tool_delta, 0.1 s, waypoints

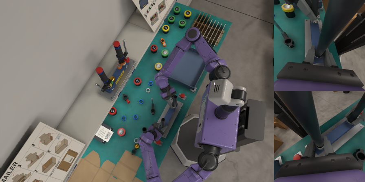R 102 1481 426, 39 65 -66, -86 -1 -51, 29. L 24 1492 287, 54 64 55, 72 0 -70, 31. Base. Camera 1556, -9 94 34, 99 10 0

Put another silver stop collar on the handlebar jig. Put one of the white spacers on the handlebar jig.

R499500501500500500513 L499500501501500500513 B501500500
